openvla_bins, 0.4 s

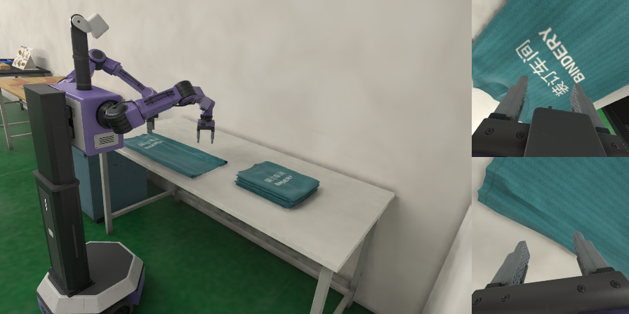R -176 -93 1739, -9 92 38, -99 -4 -14, 68. L -516 -168 1841, -9 92 39, 7 39 -92, 68. Base. Camera 696, 9 -92 -38

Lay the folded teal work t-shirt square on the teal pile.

100 121 147 124 170 145 184 141 149 89 131 85 110 184 128 128 128
